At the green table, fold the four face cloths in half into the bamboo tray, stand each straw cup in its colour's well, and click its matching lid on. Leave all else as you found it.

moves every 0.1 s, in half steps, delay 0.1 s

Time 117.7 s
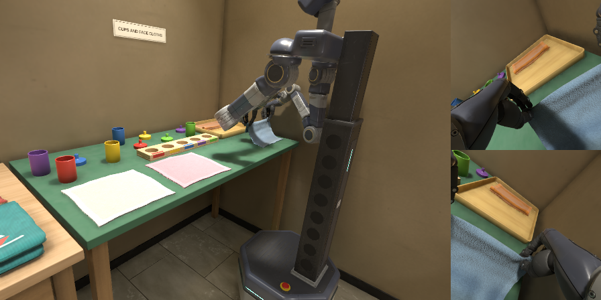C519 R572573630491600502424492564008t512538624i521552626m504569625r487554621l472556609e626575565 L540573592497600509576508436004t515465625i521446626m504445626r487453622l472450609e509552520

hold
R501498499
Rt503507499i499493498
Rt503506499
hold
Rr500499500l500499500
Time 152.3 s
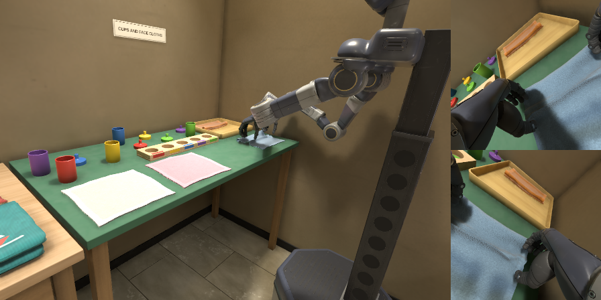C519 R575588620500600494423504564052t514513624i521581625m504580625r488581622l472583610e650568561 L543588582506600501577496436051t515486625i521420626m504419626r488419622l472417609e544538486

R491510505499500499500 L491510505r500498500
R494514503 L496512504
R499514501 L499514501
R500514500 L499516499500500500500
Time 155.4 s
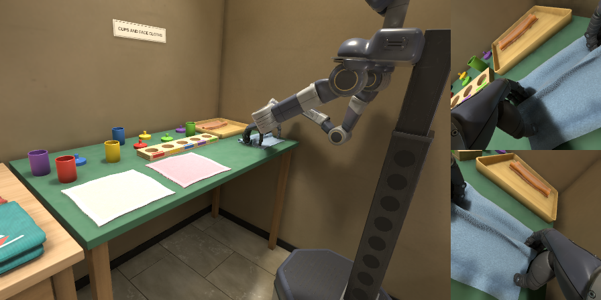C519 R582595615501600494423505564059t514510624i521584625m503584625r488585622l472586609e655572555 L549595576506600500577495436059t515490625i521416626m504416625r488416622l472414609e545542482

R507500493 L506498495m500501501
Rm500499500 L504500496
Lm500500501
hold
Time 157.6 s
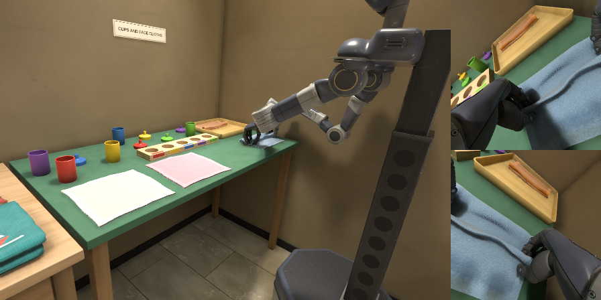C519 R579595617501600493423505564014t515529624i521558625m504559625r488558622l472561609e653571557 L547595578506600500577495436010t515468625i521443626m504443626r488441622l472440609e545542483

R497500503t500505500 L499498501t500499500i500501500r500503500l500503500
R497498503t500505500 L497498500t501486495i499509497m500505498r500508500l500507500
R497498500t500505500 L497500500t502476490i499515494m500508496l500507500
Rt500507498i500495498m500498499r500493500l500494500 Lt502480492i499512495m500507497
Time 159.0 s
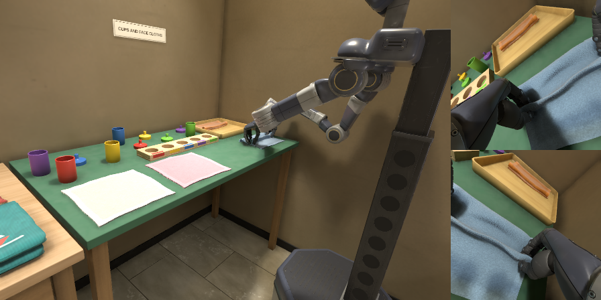C519 R578594618501600493423505564004t515535625i521554626m504554626r488547621l472550610e652570558 L547594578506600500577495436004t516465624i521446626m504446626r488452622l472450609e545541484

R501466499503500503500t500504499i500497499 L499466499503500503500
R502462496503500503500t500503499 L500460497503500503500
R502458496503500503500 L500456497503500503500t500497500
R502454496503500503500 L500454497503500503500
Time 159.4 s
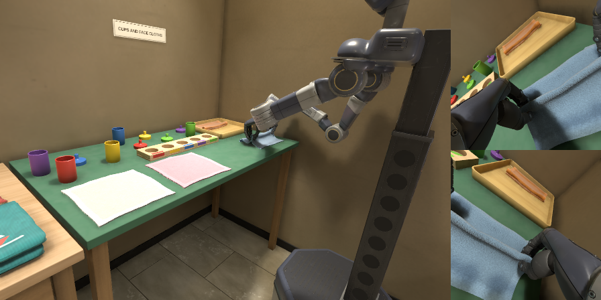C519 R578587618499600495423503564004t515535625i521554626m504553626r488547621l472550610e651570559 L546587578505600502577497436004t515466624i521446626m504446626r488452622l472450609e543538484

R502450496503500503500 L500450497503500503500e489478502
R502446496503500503500 L502448496503500503500r500501500l500501500e487476504
R503446497504500504500e495490521 L502446496503500503500e489480502
R504446496504500504500 L502446496504500504500e491482502
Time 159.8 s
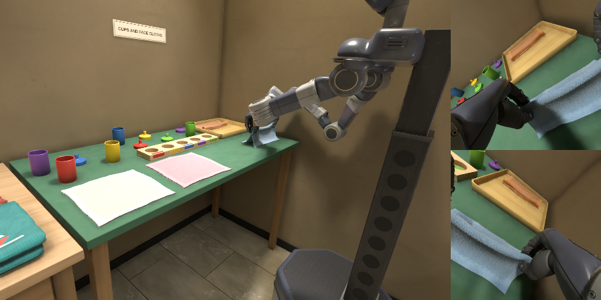C519 R578578618497600497423500564004t515535625i521554626m504553626r488547621l472550610e650568561 L546577578503600504577500436005t515466625i521446626m504446626r488452622l472450609e541535484

R505446493503500503500 L503446495504500504500e491480502
R503446492501500504500 L503446495503500503500e493480504
R505448493504500504500 L502448493503500503500e493480504
R505452493 L505454493503500503500e493482504
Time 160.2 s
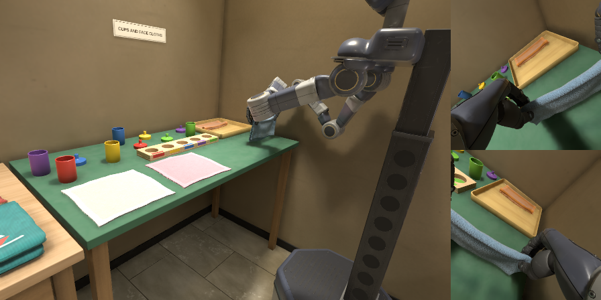C519 R579566617494600499424496564004t515535625i521554626m504553626r488547621l472550610e649566565 L546566578500600506577504436005t515466625i521446626m504446626r488453622l472451609e539531485

R505456493503500503500 L503456495503500503500e494482505
R505462493 L503460495503500503500e496484504
R505466493501500501500 L506466495503500503500e496486504
R503472495503500503500 L503474495
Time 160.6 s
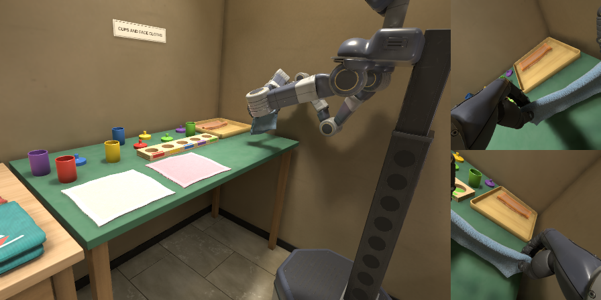C519 R580555616492600502424493564004t515535624i521554626m504553626r488547621l472550610e646563569 L547555577497600509577508436005t515466625i521446626m504446626r488453622l472451609e538526485

R502482496 L502484496
hold
hold
hold
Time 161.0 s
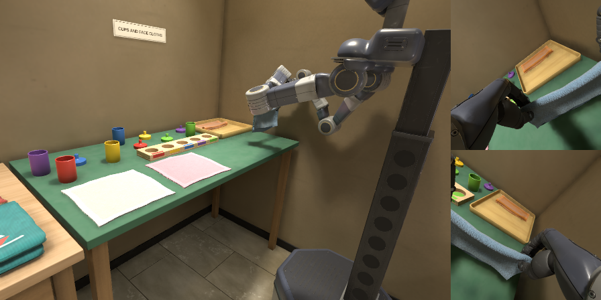C519 R580553615490599503424491564004t515535624i521554626m504553626r488547621l472550610e645563569 L547552576497600509577508436005t515466625i521446626m504446626r488453622l472451609e537525486

hold
L501498499501500501500
hold
hold
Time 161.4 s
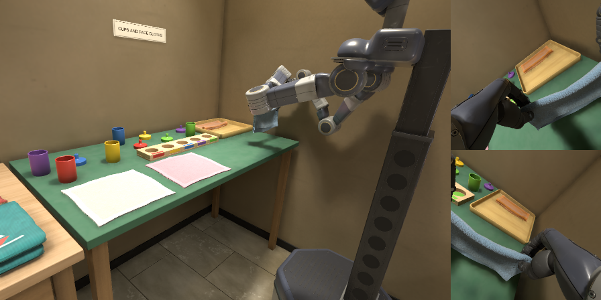C519 R580553615490600502424491564004t515535624i521554626m504553626r488547621l472550610e645563569 L547552577496599509577509436005t515466625i521446626m504446626r488453622l472451609e537525486

hold
hold
hold
hold
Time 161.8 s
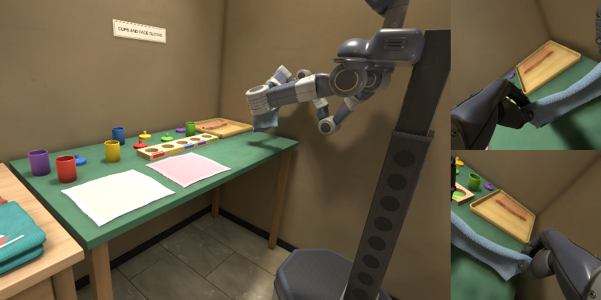C519 R580553615490600502424491564004t515535624i521554626m504553626r488547621l472550610e645563569 L547552577496599509577509436005t515466625i521446626m504446626r488453622l472451609e537525486

hold
hold
hold
hold
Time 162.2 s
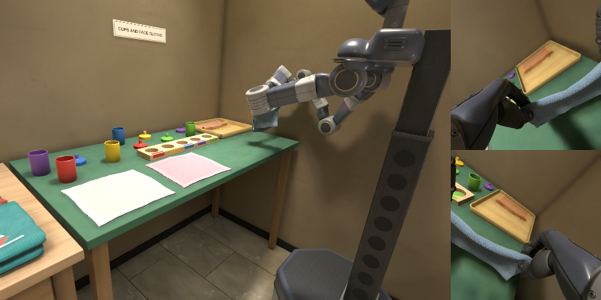C519 R580553615490600502424491564004t515535624i521554626m504553626r488547621l472550610e645563569 L547552577496599509577509436005t515466625i521446626m504446626r488453622l472451609e537525486

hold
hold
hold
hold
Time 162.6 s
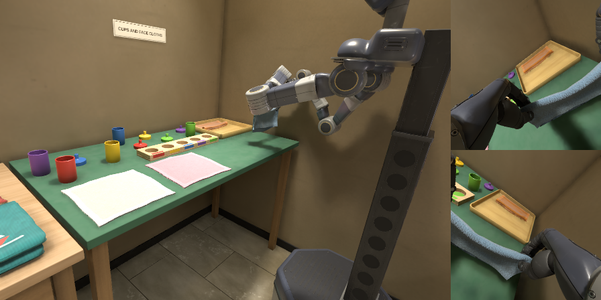C519 R580553615490600502424491564004t515535624i521554626m504553626r488547621l472550610e645563569 L547552577496599509577509436005t515466625i521446626m504446626r488453622l472451609e537525486

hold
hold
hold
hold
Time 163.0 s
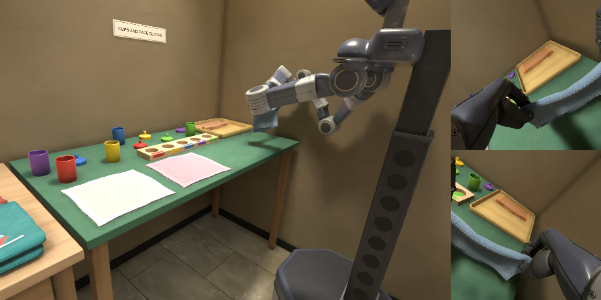C519 R580553615490600502424491564004t515535624i521554626m504553626r488547621l472550610e645563569 L547552577496599509577509436005t515466625i521446626m504446626r488453622l472451609e537525486

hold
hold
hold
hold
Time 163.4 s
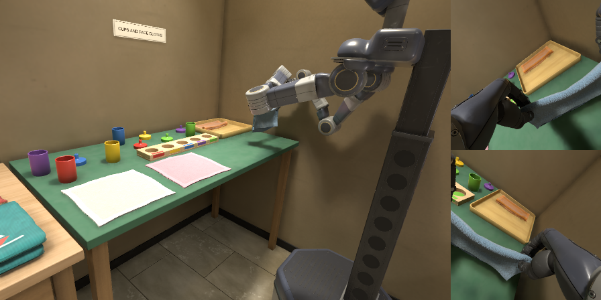C519 R580553615490600502424491564004t515535624i521554626m504553626r488547621l472550610e645563569 L547552577496599509577509436005t515466625i521446626m504446626r488453622l472451609e537525486

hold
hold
B502500500
B509500500
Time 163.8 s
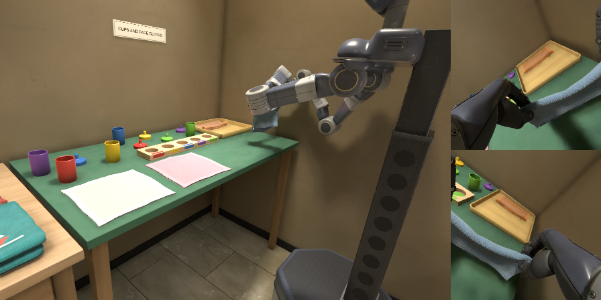C519 R580553615490600503424491564004t515535624i521554626m504553626r488547621l472550610e645563570 L547552577496599509577509436005t515466625i521446626m504446626r488453622l472451609e537525486

L500500497 B519500500
B528500500
B536500500
B543500500
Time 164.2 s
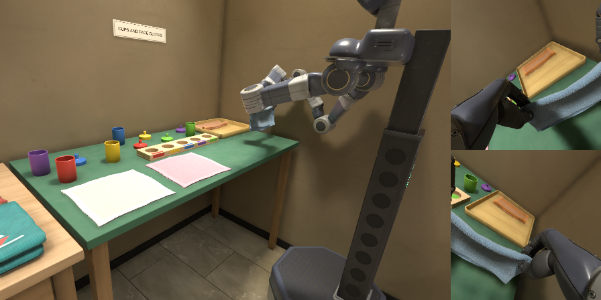C519 R573553621490600503424491564004t515535624i521554626m504553626r488547621l472550610e640563574 L540552582496599509577509436005t515466625i521446626m504446626r488453622l472451609e532525490

B548500499
B550500499
B551500500
B550500500
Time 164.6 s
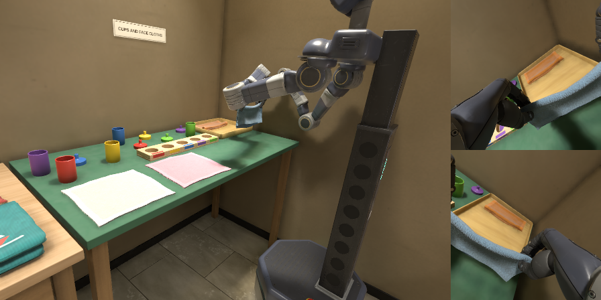C519 R554553637490600503424491564004t515535624i521554626m504553626r488547621l472550610e620563591 L522553598496600509576509436005t515466625i521446626m504446626r488453622l472451609e512525507

B547500500
B542500499
B535500499
B527500500
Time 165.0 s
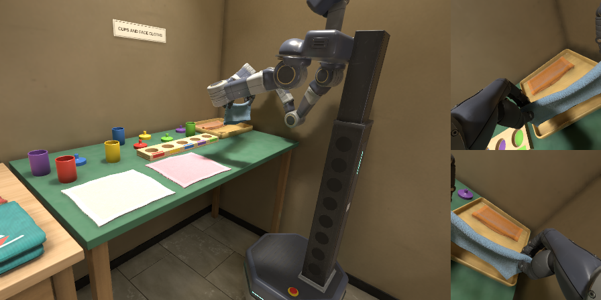C519 R541553649491600502424491564004t515535624i521554626m504553626r488547621l472550610e608563601 L508553610496600509576509436005t515466625i521446626m504446626r488453622l472451609e500525517

B518500500
B509500500
hold
hold
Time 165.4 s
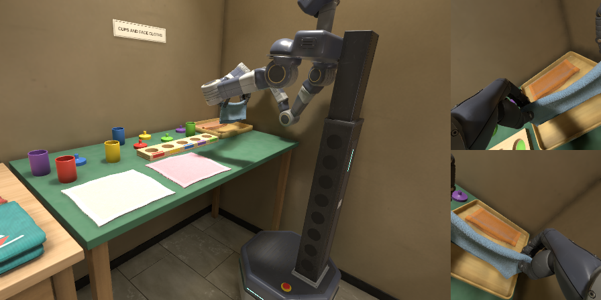C519 R536553653491600502424491564004t515535624i521554626m504553626r488547621l472550610e601563606 L503552614496599509576509436005t515466625i521446626m504446626r488453622l472451609e493525523

hold
hold
hold
hold
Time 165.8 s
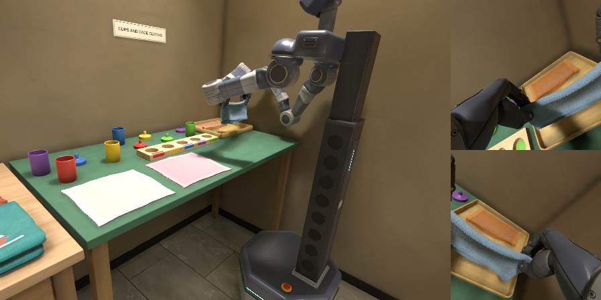C519 R536553653491600502424491564004t515535624i521554626m504553626r488547621l472550610e602563606 L504553614496600509576509436005t515466625i521446626m504446626r488453622l472451609e493525523

hold
hold
hold
hold
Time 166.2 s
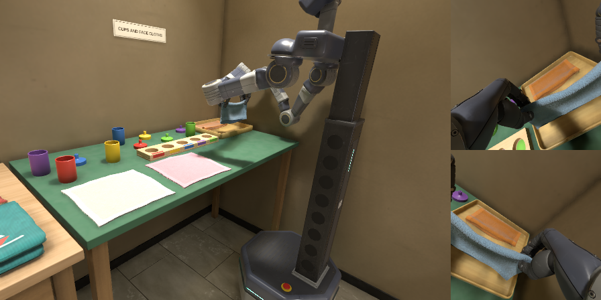C519 R536553652490600503424491564004t515535624i521554626m504553626r488547621l472550610e601563606 L504552614496599509576509436005t515466625i521446626m504446626r488453622l472451609e493525523

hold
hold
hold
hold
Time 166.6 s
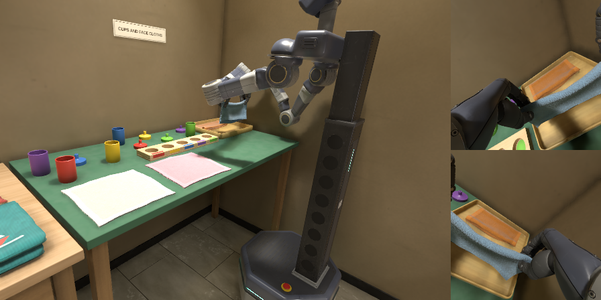C519 R536553653490600502424491564004t515535624i521554626m504553626r488547621l472550610e601563606 L504553614496599509576509436005t515466625i521446626m504446626r488453622l472451609e493525523

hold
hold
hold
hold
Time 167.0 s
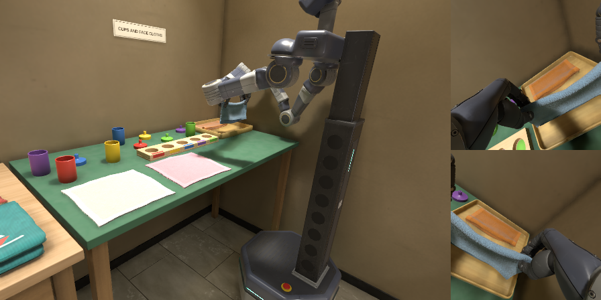C519 R536553653490600503424491564004t515535624i521554626m504553626r488547621l472550610e601563606 L504552614496599509576509436005t515466625i521446626m504446626r488453622l472451609e493525523

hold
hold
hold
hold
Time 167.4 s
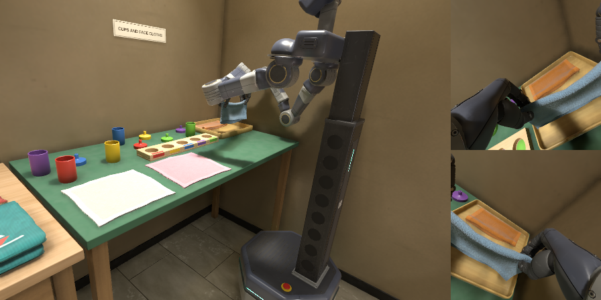C519 R536553653490600503424491564004t515535624i521554626m504553626r488547621l472550610e601563606 L504552614496599509576509436005t515466625i521446626m504446626r488453622l472451609e493525523

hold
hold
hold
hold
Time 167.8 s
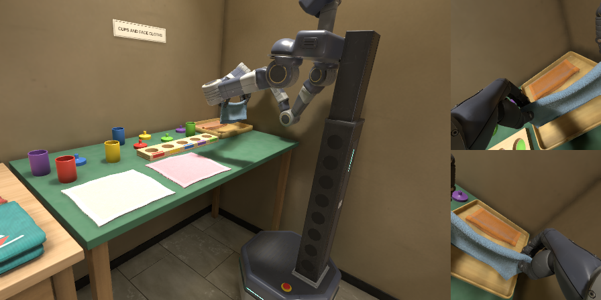C519 R536553653490600503424491564004t515535624i521554626m504553626r488547621l472550610e601563606 L504552614496599509576509436005t515466625i521446626m504446626r488453622l472451609e493525523

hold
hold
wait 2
R503504495 L503506495
R508510490 L508512490
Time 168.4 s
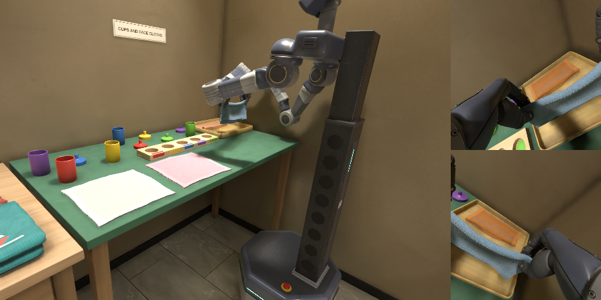C519 R536553652490600503424491564004t515535624i521554626m504553626r488547621l472550610e602563606 L504553614496599509576509436005t515466625i521446626m504446626r488453622l472451609e493526523

R509514489 L510514491
R510516491499500499500 L510514491499500499500
R510520491 L509518489
R509520489499500499500 L509522489499500499500
